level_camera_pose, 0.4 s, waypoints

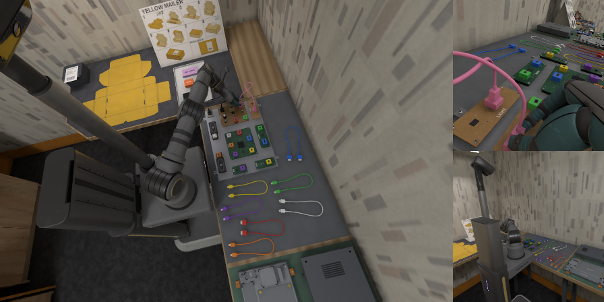R -42 861 634, 57 82 9, 26 -7 -96, 1, tips 15 31 104, 13 51 105, 6 38 53. Base. Camera 903, -11 91 39, 99 12 0
R490715408557582509526493404001t500500500i500500500m500500500 B500500500

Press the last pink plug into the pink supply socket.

R490716409556582509526493404000t500524489i505475488
